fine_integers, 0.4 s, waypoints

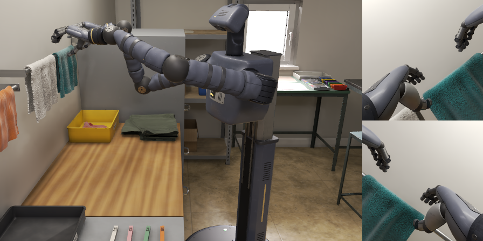R 635 -390 537, 73 -14 -67, 66 -12 74, 55, tips 15 12 124, 21 81 125, 4 82 126, -12 82 122, -28 84 109. L 707 -220 537, 61 -42 -67, -55 39 -74, 54, tips 15 -12 124, 21 -81 126, 4 -82 125, -12 -82 122, -28 -84 110. Base. Camera 853 1276 731, -38 -86 -33, -92 40 1
63504,-39038,53686,18569,15392,6777,5467,1523,1180,12416,2149,8143,12525,376,8151,12551,-1237,8194,12161,-2778,8413,10900,70722,-22046,53686,-11865,22839,-10102,5406,1462,-1250,12435,2120,-8149,12555,403,-8162,12534,-1243,-8186,12188,-2781,-8421,10953,0,0,0

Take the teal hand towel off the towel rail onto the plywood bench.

64666,-39064,52294,18551,15347,6797,5477,1550,1179,12414,2145,8161,12526,380,8166,12553,-1233,8211,12163,-2779,8422,10899,71571,-22483,52301,-11861,22805,-10128,5444,1474,-1223,12435,2117,-8167,12556,406,-8178,12536,-1240,-8205,12190,-2774,-8417,10954,2,0,0
